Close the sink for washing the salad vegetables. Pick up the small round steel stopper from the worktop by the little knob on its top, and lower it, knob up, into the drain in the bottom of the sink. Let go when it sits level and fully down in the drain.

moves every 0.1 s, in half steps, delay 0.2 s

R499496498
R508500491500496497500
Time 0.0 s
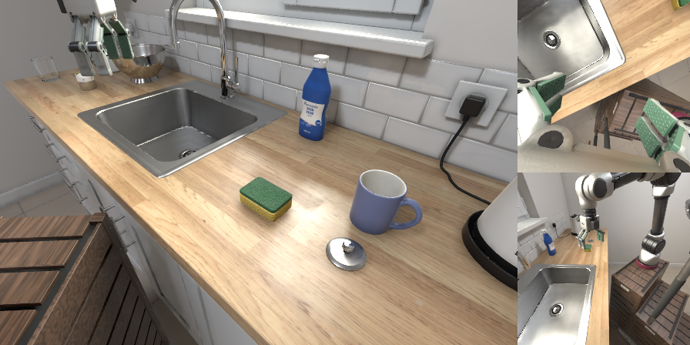C537 R427537389500600500505500400112

R526506478503490495495
R553512460503486492500
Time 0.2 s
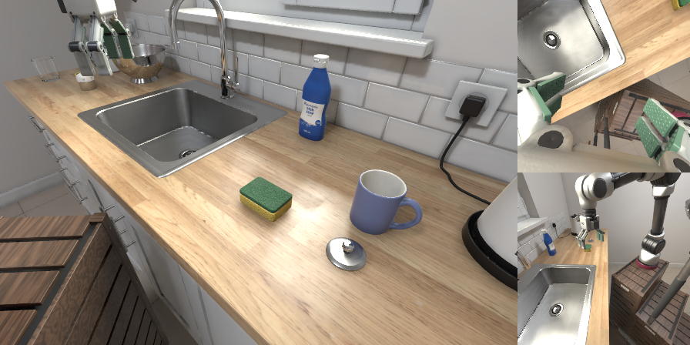C537 R428537389501600500505500400112

R578516446503486492489
R590520438503484492500
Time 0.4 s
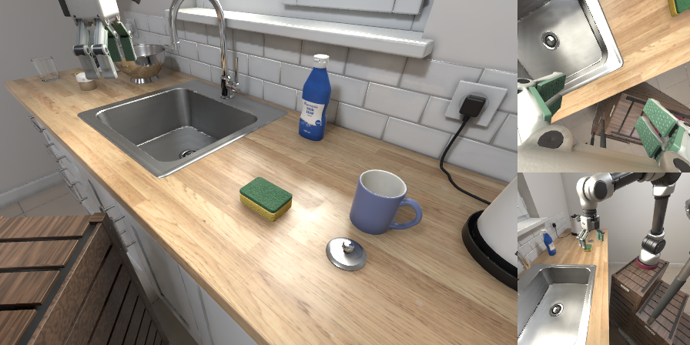C537 R433539385503600501510501401109

R594522434504484489492
R596522430504484489500
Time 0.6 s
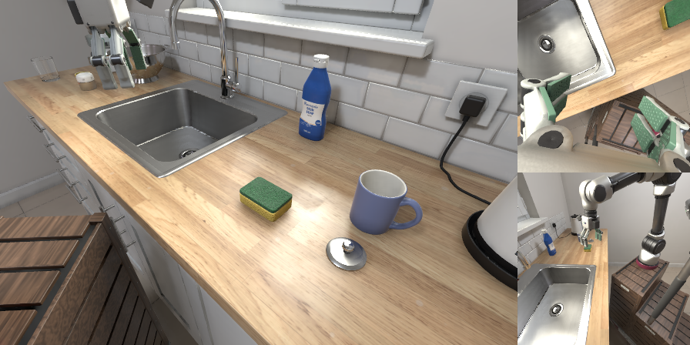C537 R442541379505600503516502401101

R597524432502486490493
R597522432502486490500
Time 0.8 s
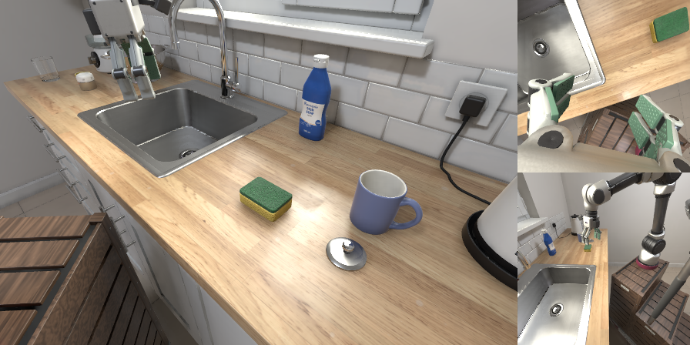C537 R449543374508600504520502402094

R596524433504484489493
R597522432504484489500
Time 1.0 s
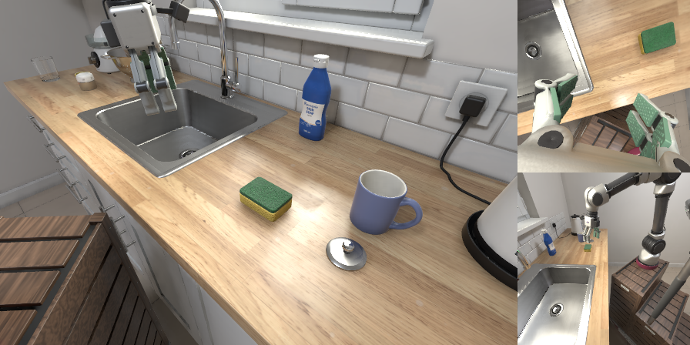C537 R461546366510599506526503404088

R597522432502484487492
R598522433502486487500
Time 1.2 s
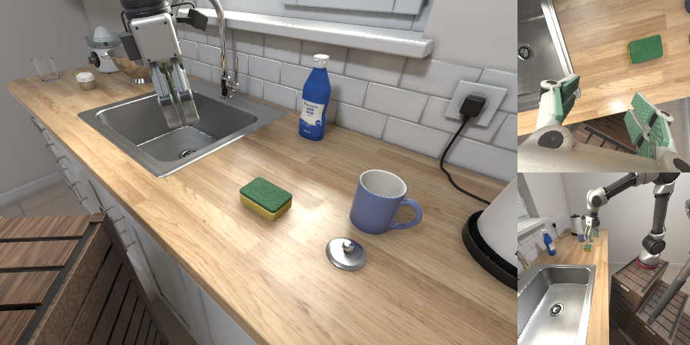C537 R469548361512599508531504405082

R597522435502486487493
R598524433502486490500
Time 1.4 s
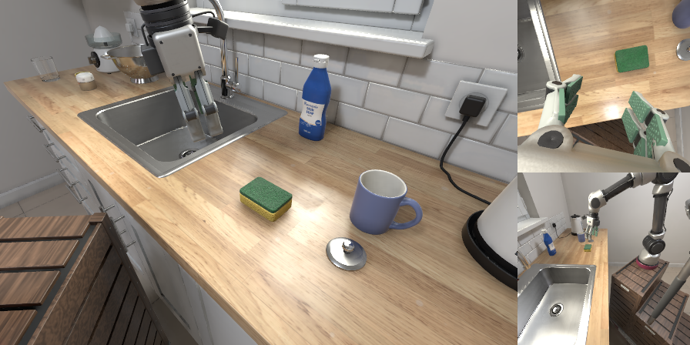C537 R481551353516598510537503407074

R597524432502484490493
R597524432502484490500
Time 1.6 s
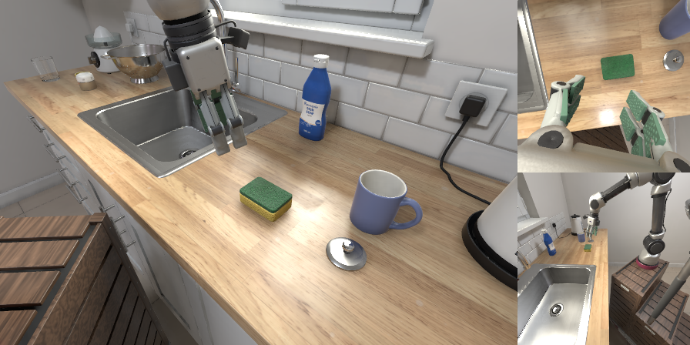C537 R491554346518598512542503409068

R597522435502484487493
R600524435502486487500
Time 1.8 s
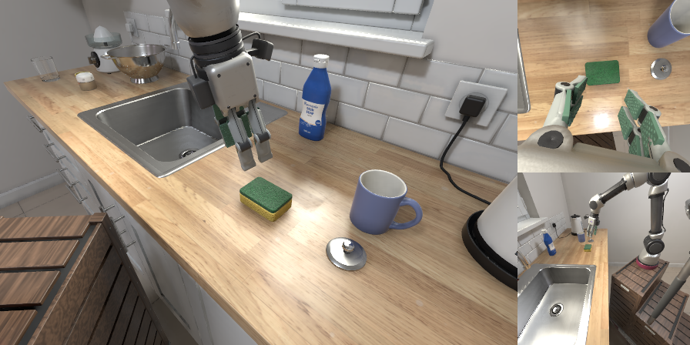C537 R498556341520597514546503411061

R597526435502486490497
R597532438502486490500
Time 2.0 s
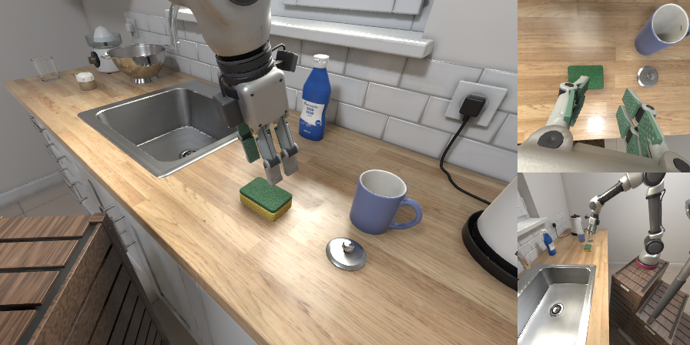C537 R508559334522596516551502414055

R596540443504484489500
R591556453502488490500
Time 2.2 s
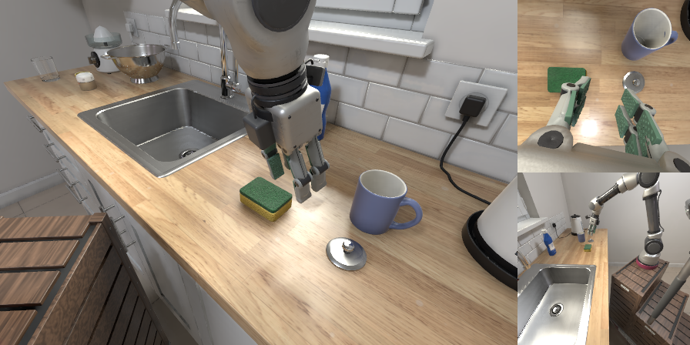C537 R518562328524595518555502417052

R585568464
R565570481
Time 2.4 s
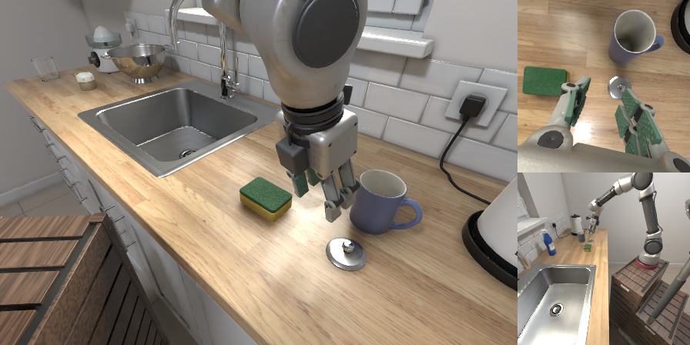C537 R528566322526594521560501420052

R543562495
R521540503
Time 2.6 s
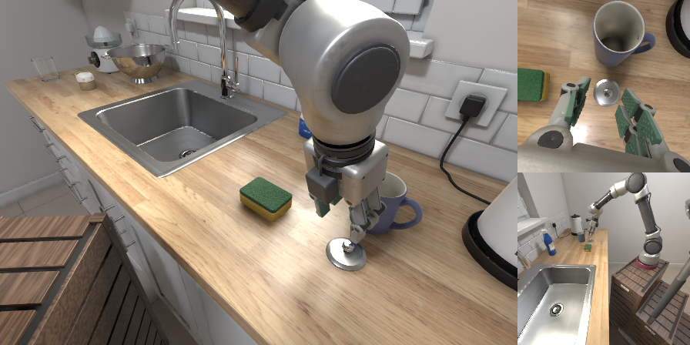C537 R537575319526594521561501421052

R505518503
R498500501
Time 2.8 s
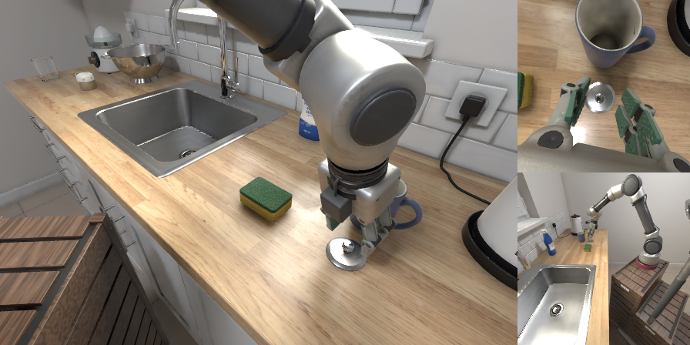C537 R540581319527594521561500421052

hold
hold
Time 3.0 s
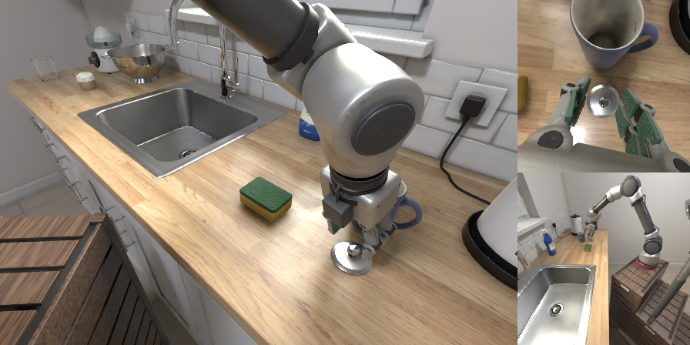C537 R540581319527594521561500421052

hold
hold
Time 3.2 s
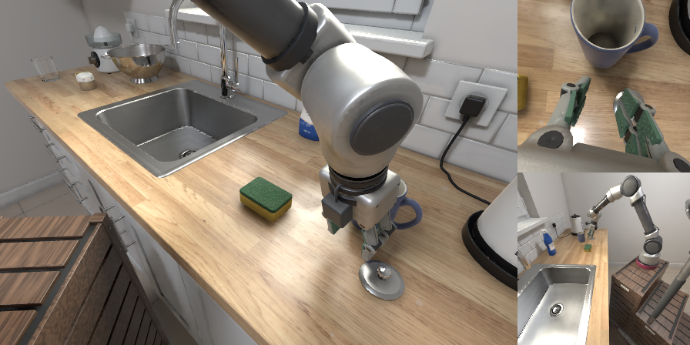C537 R540581319527594521561500421052

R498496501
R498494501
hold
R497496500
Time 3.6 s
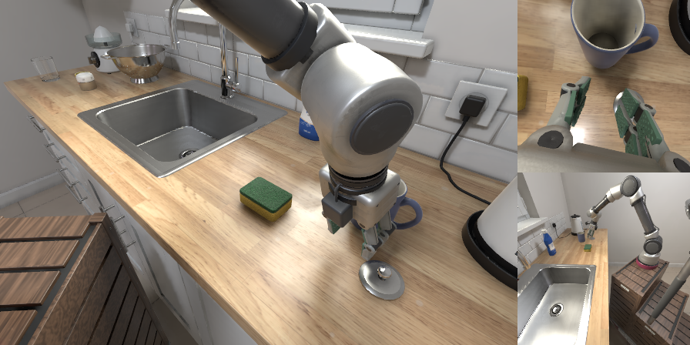C537 R540581319527594521561500421052

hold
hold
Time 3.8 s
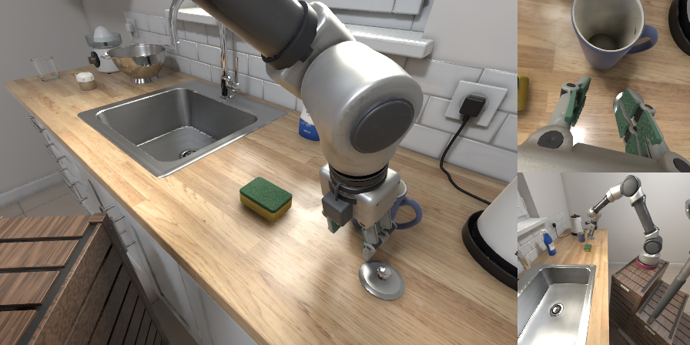C537 R540581319527594521561500421052

R505490490
R513484478
R526486456
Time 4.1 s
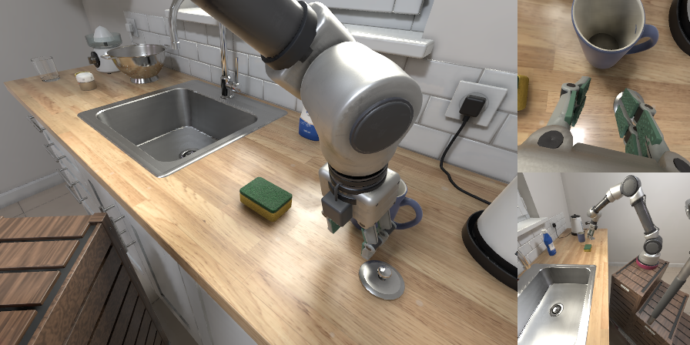C537 R540580319527594521561500421052

R537498445500500500496
R542518451
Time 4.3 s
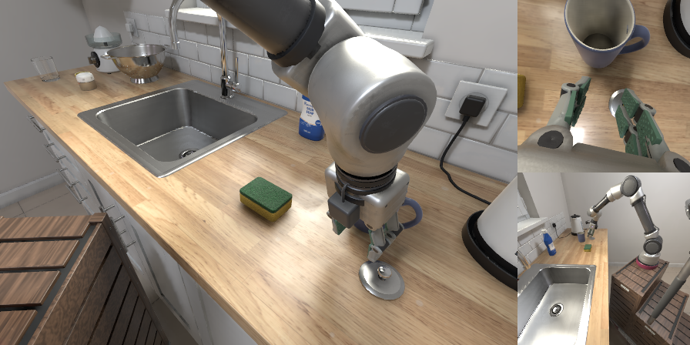C537 R542579317527594521561500421052

R536536469500500500480
R524542488
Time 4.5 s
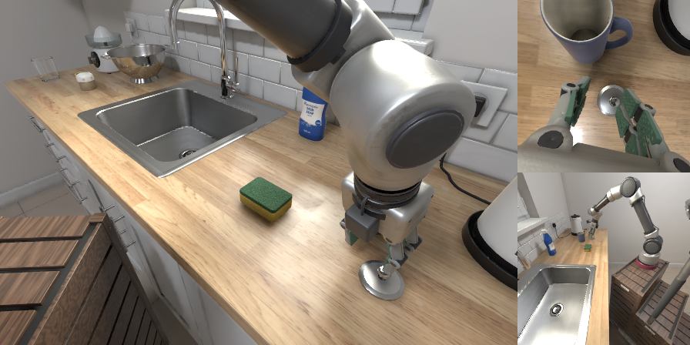C537 R546580310527594521561500421052

R513530500
R503514503
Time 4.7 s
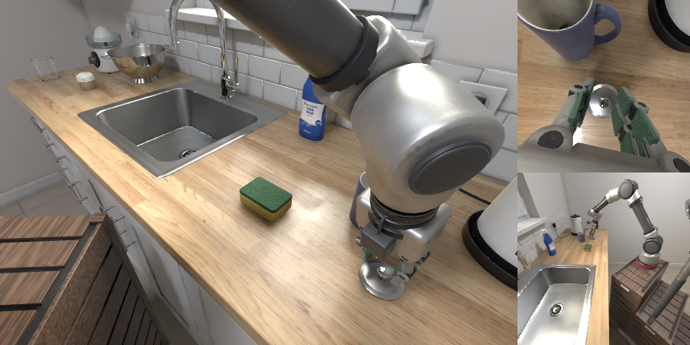C537 R550584308527594521561501421033

hold
hold
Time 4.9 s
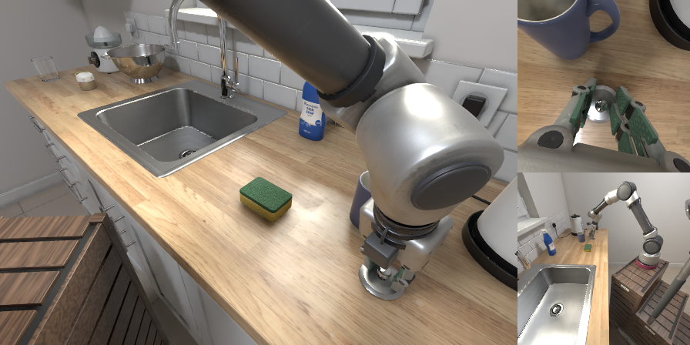C537 R551587308527594521561501421032

R498496501500498500468
hold
hold
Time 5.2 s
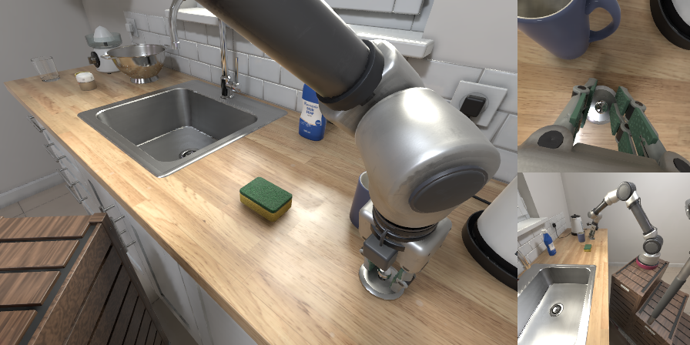C537 R551588308527594521561500420032

hold
hold
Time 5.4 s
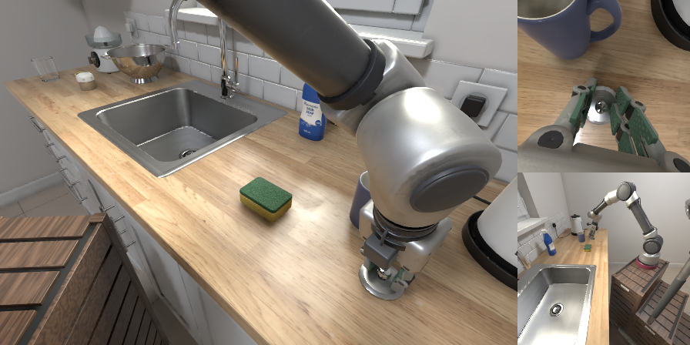C537 R551588308527594521561501421032

hold
hold
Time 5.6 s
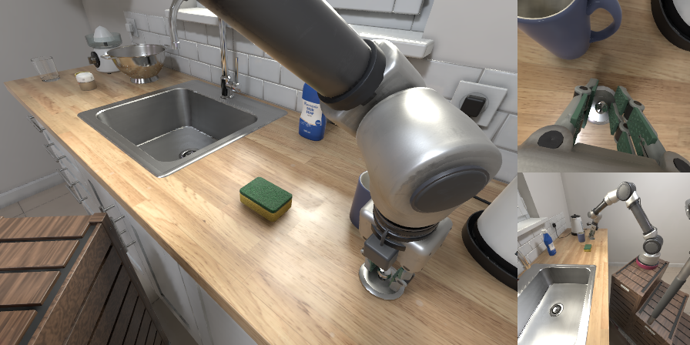C537 R551588308527594521561501421021

hold
R494474500499504498500
R489448502
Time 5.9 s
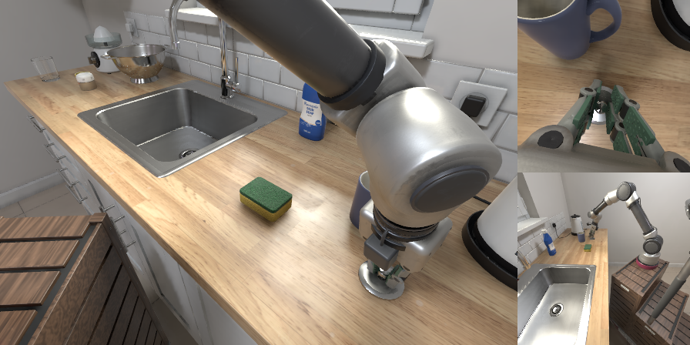C537 R551588308527594521561501421019

R472420516
R455414534
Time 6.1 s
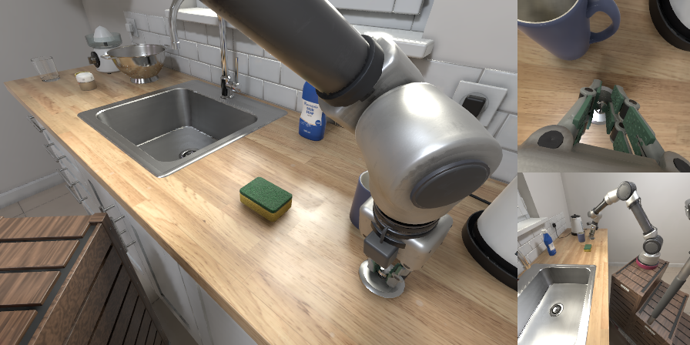C537 R550583308528594520560500420019

R435430556500494500500
R422458575501490502500
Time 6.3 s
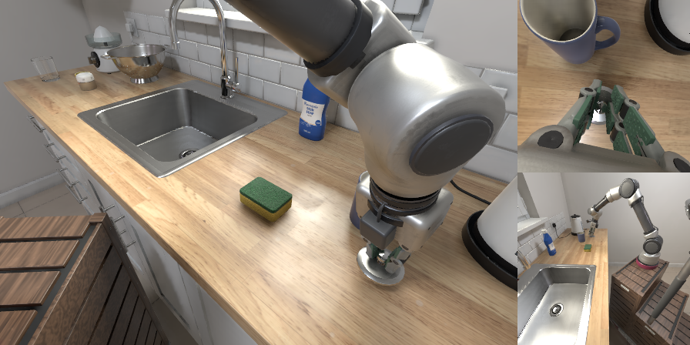C537 R548577310528594520560500420019

R417482585501486502500
R416492589501484502500
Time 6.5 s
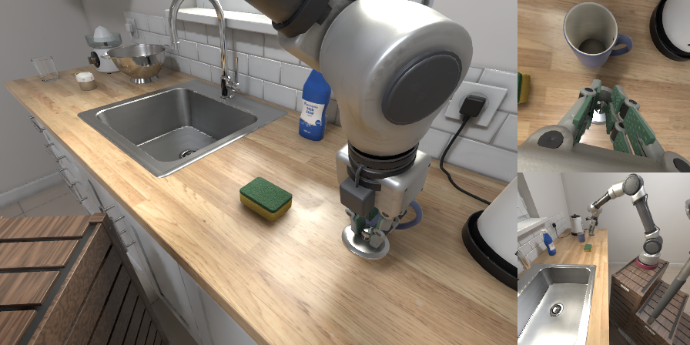C537 R541571316528594521562499421019

R415496592501484502500
R415496592500484500500
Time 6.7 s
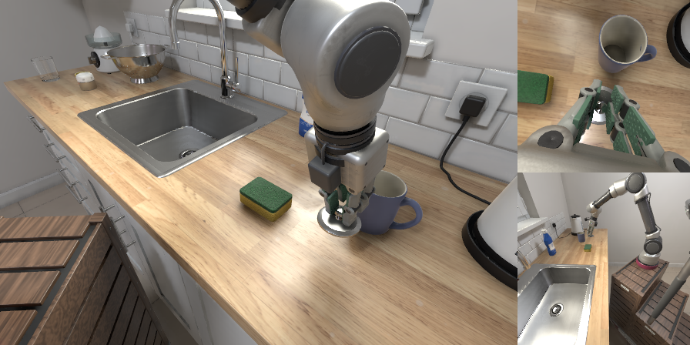C537 R533570325526594522565500424019

R414496590500484500500
R414496590501482502500
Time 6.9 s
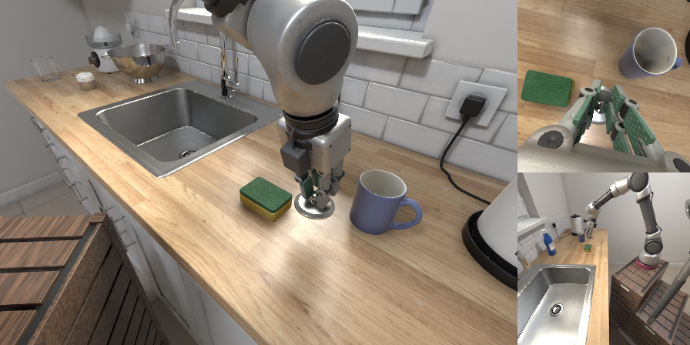C537 R524569334525594524569500428019

R414496590501482502500
R416496589501482502500
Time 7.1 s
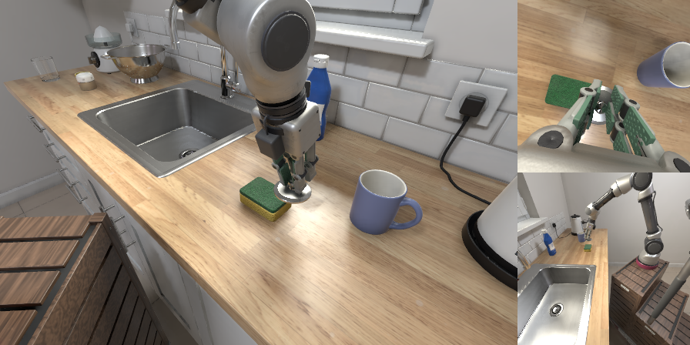C537 R514569346523594525574499433019

R417496590501482502500
R417496590501480502500
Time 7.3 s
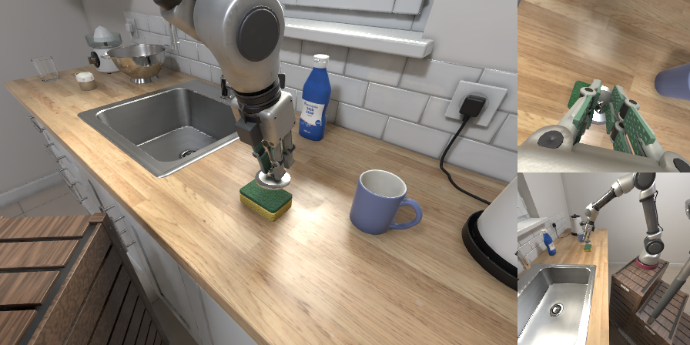C537 R505569355522594526578499438019

R415496592501480502500
R414496590501482502500
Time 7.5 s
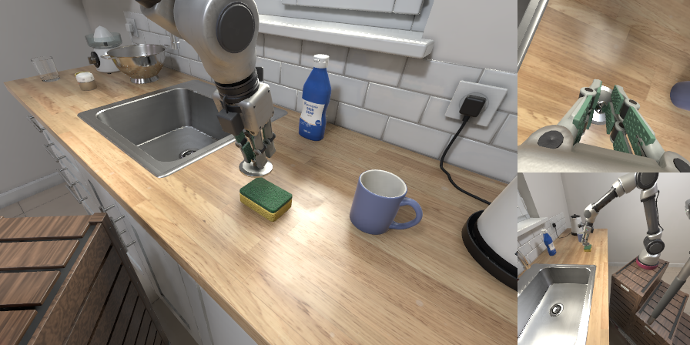C537 R499569362520594527581500441019

R414496590501482502500
R414494590503482500500
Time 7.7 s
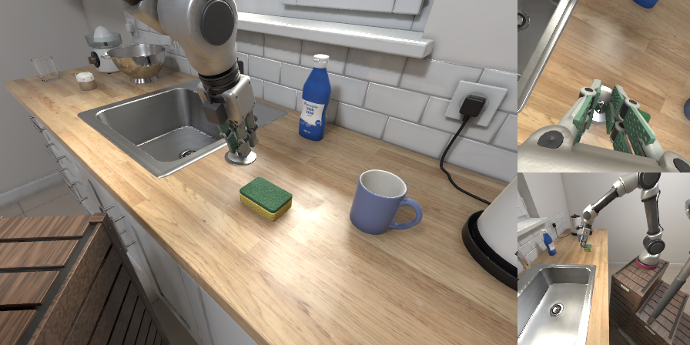C537 R491569371518594528585500447019

R416496589503482500500
R417496590501482502500
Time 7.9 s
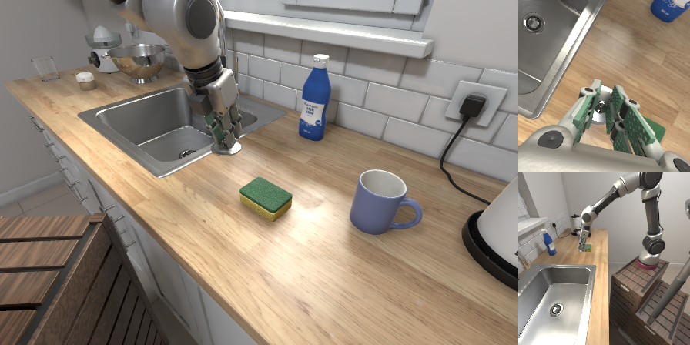C537 R481569382516594530588500453019

R418500592500482500500
R418502595500484500500
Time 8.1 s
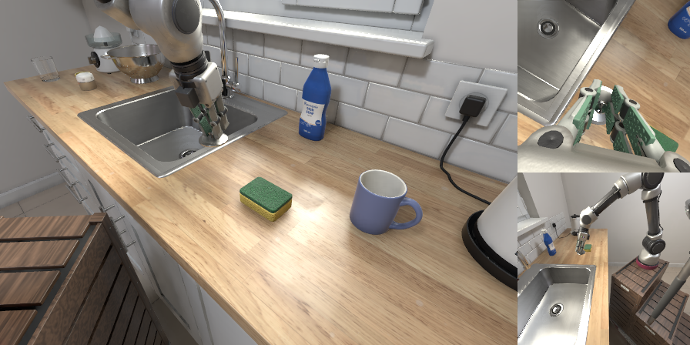C537 R472569391514594531591500459019

R424512595501486502500
R431522597501488502500
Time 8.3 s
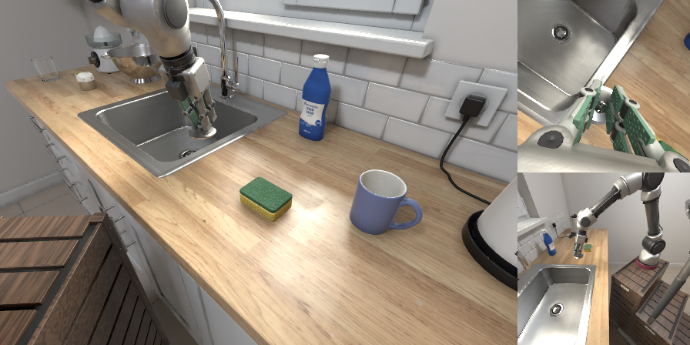C537 R464569400513594531593499464019

R440536599503490500500
R452546600503492500500
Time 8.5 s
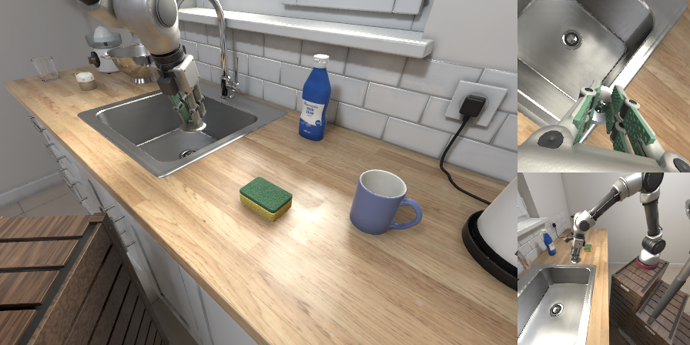C537 R457571410511594531595500468019

R466562595503492500500
R479574592501494502500
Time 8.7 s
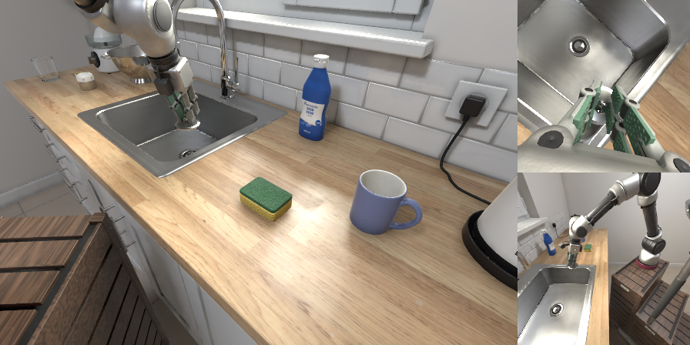C537 R453575418511594532595499470019

R491582587501496502500
R498586584503496500500
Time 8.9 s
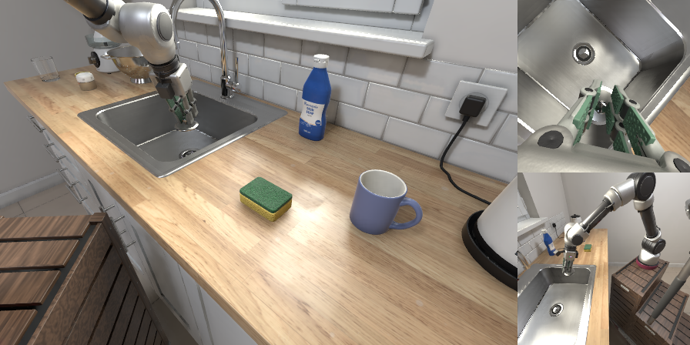C537 R450583430509594532596500473019

R503588582
R503588582502496499500
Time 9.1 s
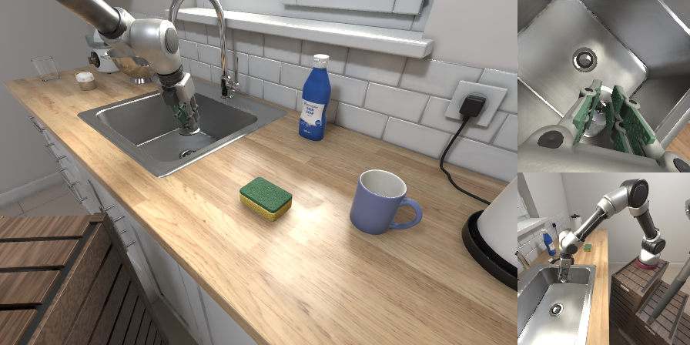C537 R449590436509594532596500473019

R503586582
R503580580
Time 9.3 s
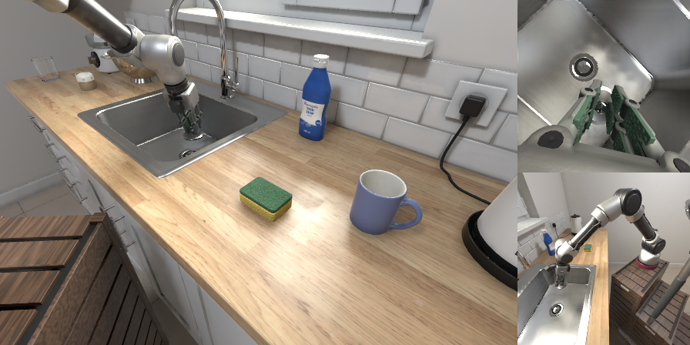C537 R450601447508594532597500475019

R502566567503498500500
R501548550
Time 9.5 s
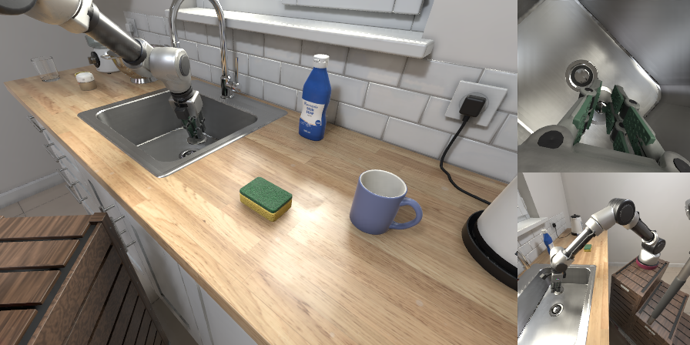C537 R450607453508594532597500476019

R501524526
hold
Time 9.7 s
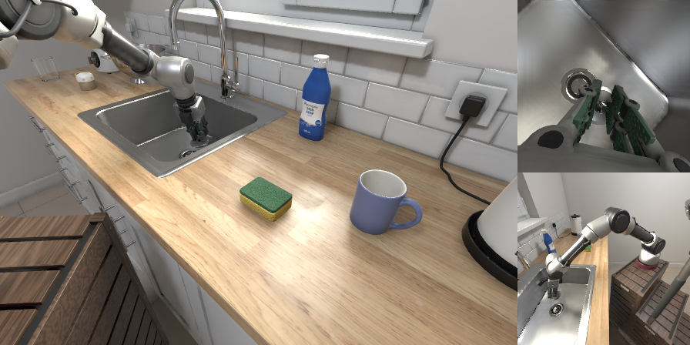C537 R450615460508594532597500477019

hold
hold
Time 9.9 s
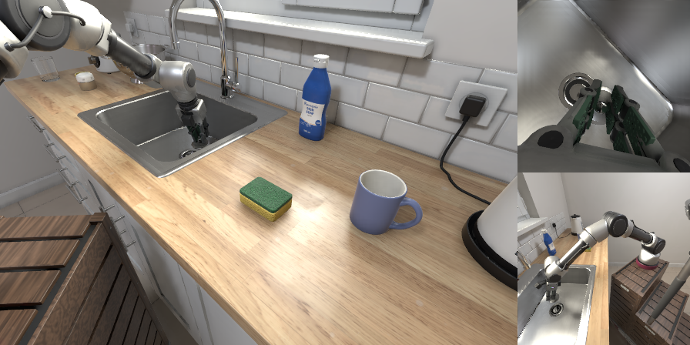C537 R450616462508594533597500477019

R500498500
hold
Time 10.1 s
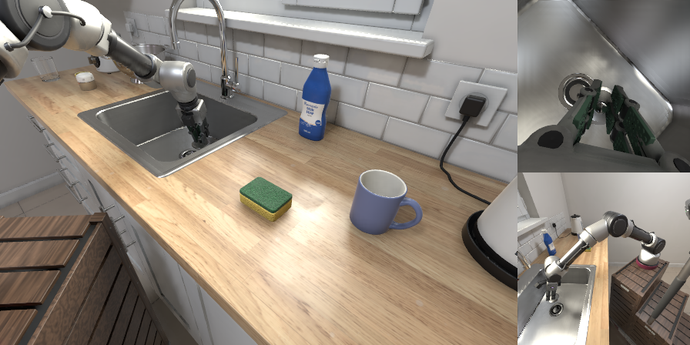C537 R450616462508594533597500477019

hold
R481502503500496500500
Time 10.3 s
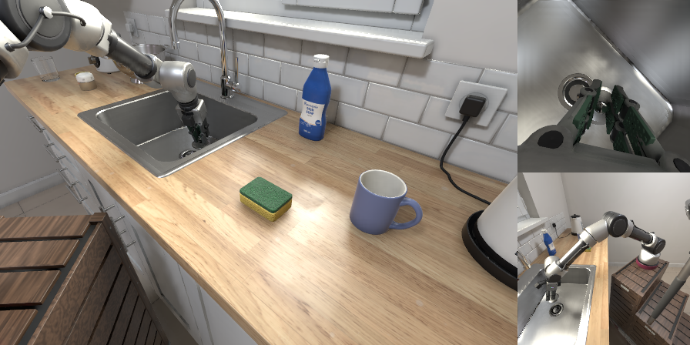C537 R450616462508594533597500477019

R461512510500494500500
R441530517500492500500
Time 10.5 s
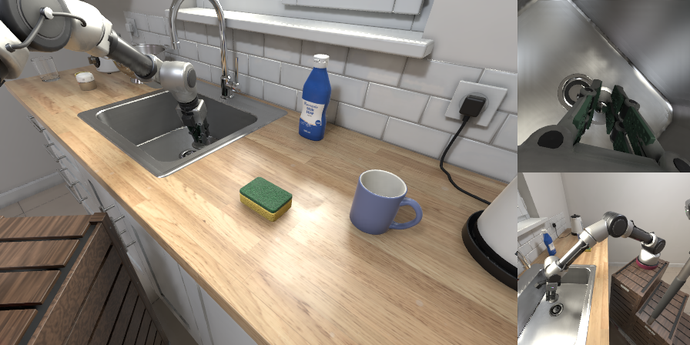C537 R449616462507594533597500477019

R436544518500490500500
R451550513
